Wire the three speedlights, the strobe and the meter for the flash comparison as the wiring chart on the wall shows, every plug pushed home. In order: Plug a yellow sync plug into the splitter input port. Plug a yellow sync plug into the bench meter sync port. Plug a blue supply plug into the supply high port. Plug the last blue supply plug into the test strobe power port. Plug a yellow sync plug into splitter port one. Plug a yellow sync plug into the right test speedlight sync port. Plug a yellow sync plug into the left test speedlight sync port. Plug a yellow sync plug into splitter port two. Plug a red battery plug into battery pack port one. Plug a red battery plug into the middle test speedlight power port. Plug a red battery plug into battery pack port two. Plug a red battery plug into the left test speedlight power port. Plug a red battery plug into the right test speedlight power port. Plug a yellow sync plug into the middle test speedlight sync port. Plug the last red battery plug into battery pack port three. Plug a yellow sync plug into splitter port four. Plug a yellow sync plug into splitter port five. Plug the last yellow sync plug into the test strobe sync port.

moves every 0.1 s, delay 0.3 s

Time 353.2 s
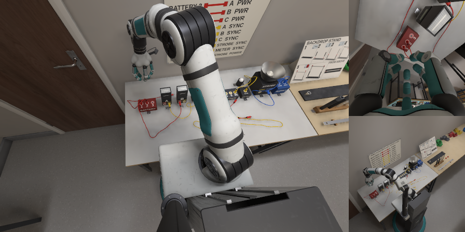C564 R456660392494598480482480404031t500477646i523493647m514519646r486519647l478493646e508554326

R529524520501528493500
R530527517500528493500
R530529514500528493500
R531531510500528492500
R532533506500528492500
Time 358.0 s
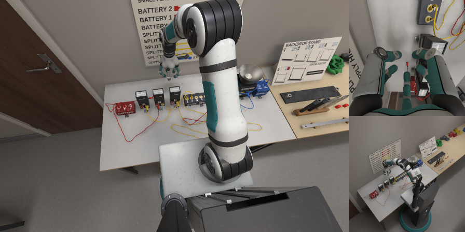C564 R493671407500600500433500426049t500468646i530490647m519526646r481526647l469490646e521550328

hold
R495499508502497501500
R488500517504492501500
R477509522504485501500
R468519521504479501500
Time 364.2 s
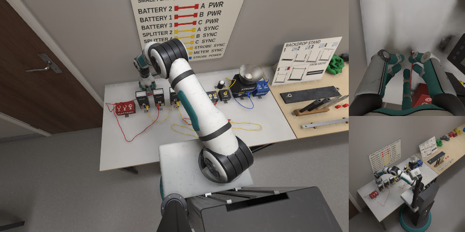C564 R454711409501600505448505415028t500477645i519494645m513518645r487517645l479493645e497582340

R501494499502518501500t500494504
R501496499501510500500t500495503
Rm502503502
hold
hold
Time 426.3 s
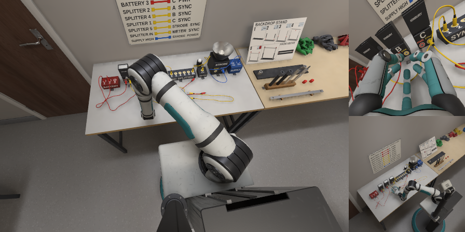C564 R451701406483523596513597479031t500476647i523493647m514519646r486519647l477493647e480587329

B490461499
B492471499
B495482499
hold
hold
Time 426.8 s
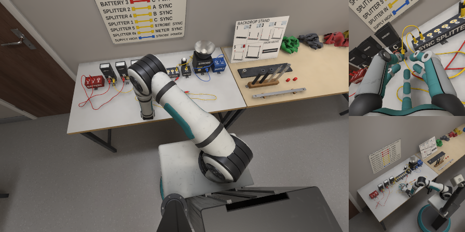C564 R450701406483523596513597479031t500476647i523493647m514519646r486519647l477493647e479588329

R501499500500501500500 B500500500
R507495500499506498500
R515491501497512496500
R524491502494519494500
R531494503491525494500
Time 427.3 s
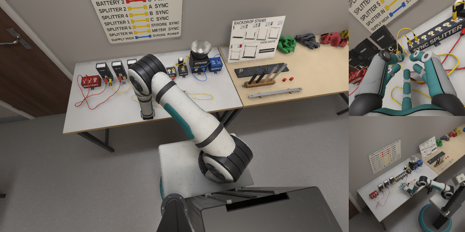C564 R451701406484524596513597478031t500476647i523493647m514519646r486519647l477493647e481588329

R534496504487529497500
R535499504485530500500
R536500505484529504500
R536502505483528507500
R534503505483527511500
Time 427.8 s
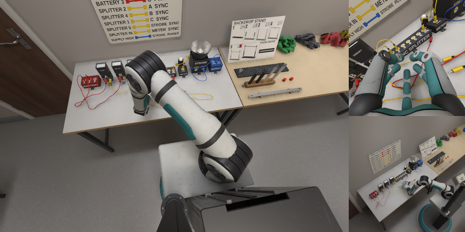C564 R465699408521536591510592461031t500476647i523493647m514519646r486519647l477493647e481581326

R533504505484525513500
R533504505485524515500
R533505505485524517500
R533506505486523519500
R533507505488523521500
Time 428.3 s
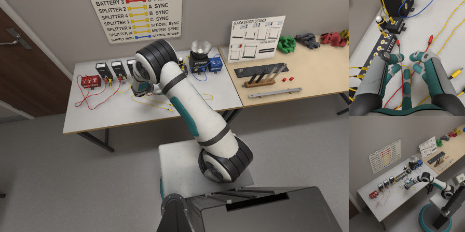C564 R484702410551565557473575439031t500476647i523493647m514519646r486519647l477493647e490576331

R534508504490523522500
R534510504491522522500
R534513504493522522500
R532514503495522522500
R526514502497519518500
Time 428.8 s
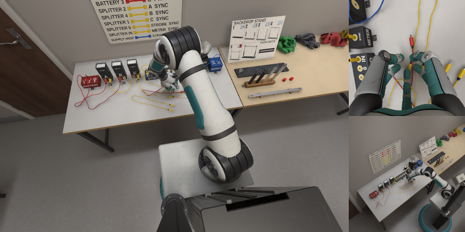C564 R501706411538590519426542447031t500477647i523493647m514519646r486519647l477493647e507572340

R519512501498514513500
R510507500499508508500
hold
R501499499
hold
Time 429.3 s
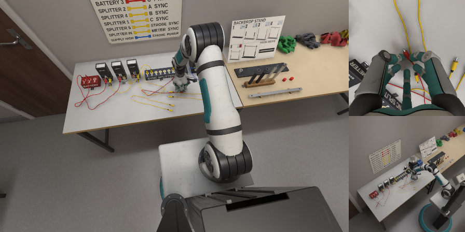C564 R514714413509600502403509475031t500476647i523493647m514519646r486519647l477493647e523574347

hold
hold
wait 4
R502506498500501500500
R503512497
R502513497
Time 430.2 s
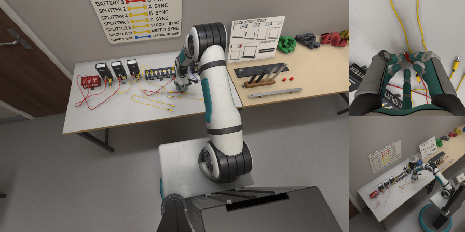C564 R515715413506600502403506478031t500476647i523493647m514519646r486519647l477493647e525574348

R501510499
R501507500
R503505499t500502500i498501500m499499500r501499500l502501500
R504503499t500500501i496502500m497497500r502497500l504501500
Rt500501499i498501499m499498499r501498499l503501499
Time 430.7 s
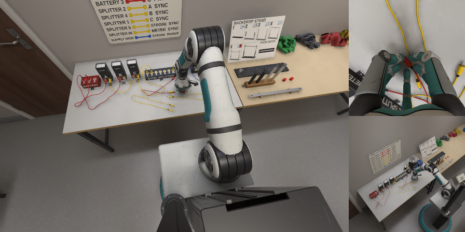C564 R515720412506600501402506479031t500476647i523493647m514519646r486519647l477493647e525577349

R502501499t500502499i498501499m499498499r501498499l503501499
R502500499500501499500t500503499i498500499m499498499r501498499
R501499499501501492500
R498498498503500484500
R496497498504499479500
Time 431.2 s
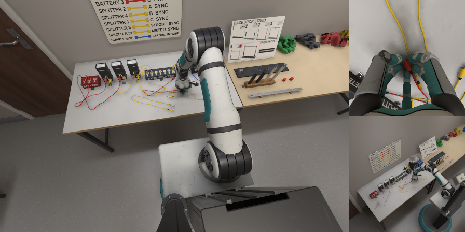C564 R516722412506600501402506479026t500478646i520494646m512517646r488517646l481494646e525579350

R496497498505500477500
R497497499506500476500
R497498499506500476500
R496498499506500476500
R496498499505500478500
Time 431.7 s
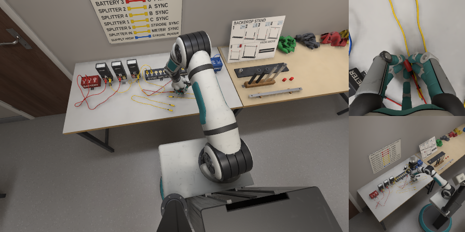C564 R516721412537592507410538481024t500479646i518494646m512516646r488516646l482494646e515581349

R497498499503500486500
hold
hold
hold
hold
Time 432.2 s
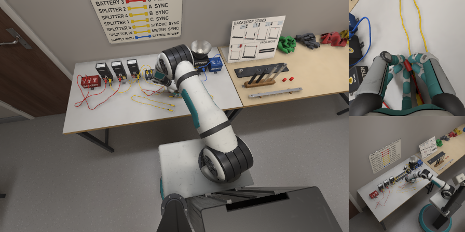C564 R515720412566574514428568485024t500480646i518494645m512516646r488516646l482494646e503593347

hold
hold
R501500499
hold
hold
hold
